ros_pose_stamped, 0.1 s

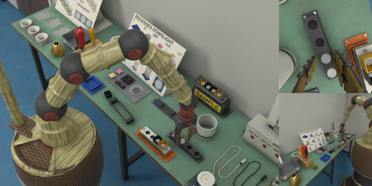R 433 -402 844, 0 0 -100, -86 50 0, 46. Base. Camera -492 -838 2287, 54 40 -74, 59 -81 -1
pose: {position: {x: 0.4330, y: -0.4017, z: 0.8435}, orientation: {x: -0.499, y: 0.867, z: 0.002, w: 0.000}}
gripper: {position: 0.0460}
base: {forward: 0.0000, left: 0.0000, turn_left: 0.000}

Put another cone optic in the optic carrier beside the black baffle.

pose: {position: {x: 0.4329, y: -0.4010, z: 0.8438}, orientation: {x: -0.499, y: 0.867, z: 0.003, w: 0.000}}
gripper: {position: 0.0230}
base: {forward: 0.0002, left: 0.0000, turn_left: 0.000}
